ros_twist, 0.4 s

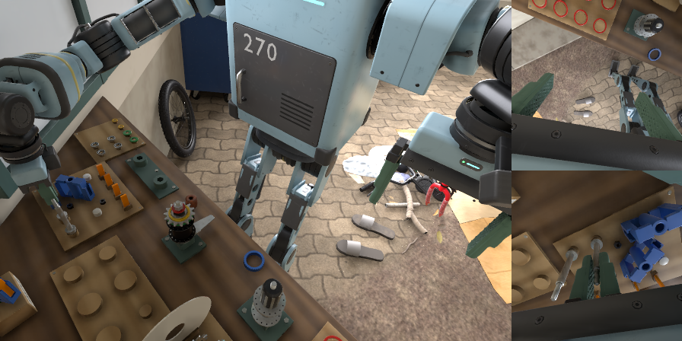R 546 -234 916, 0 0 -100, -34 -94 0, 9. L 307 380 1149, 0 0 -100, 0 -100 0, 110. Base. Camera 626 336 1427, -60 -40 -69, -62 78 8

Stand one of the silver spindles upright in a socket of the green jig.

right_twist: {linear: {x: -0.084, y: 0.023, z: 0.128}, angular: {x: 0.00, y: 0.00, z: 0.00}}
right_gripper: {position: 0.000}
left_twist: {linear: {x: 0.000, y: 0.000, z: 0.000}, angular: {x: 0.00, y: 0.00, z: 0.00}}
left_gripper: {position: 0.110}
cmd_vel: {linear: {x: 0.000, y: 0.000}, angular: {z: 0.000}}
